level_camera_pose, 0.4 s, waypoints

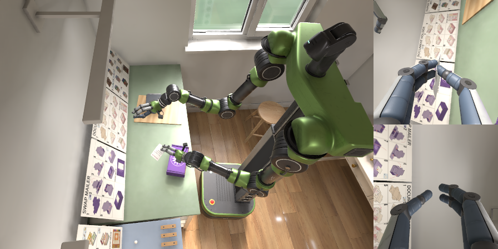R -213 973 651, -87 0 -50, 5 -99 -9, 13, tips 0 -16 145, 12 15 146, -12 14 146. L -63 1182 553, -88 16 44, 22 97 9, 0, tips 0 7 144, 12 -5 146, -12 -5 146. Base. Camera 1387, 5 85 52, 100 -6 0
R447743413413500450505401491013t500500500i500500500m500500500 L484796388412516544522597509000t500500500i500500500m500500500 B500500500

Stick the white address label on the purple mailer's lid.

R450761419405519474469419551013 L493798388432517571530595506001t500486493i500511495m500510495
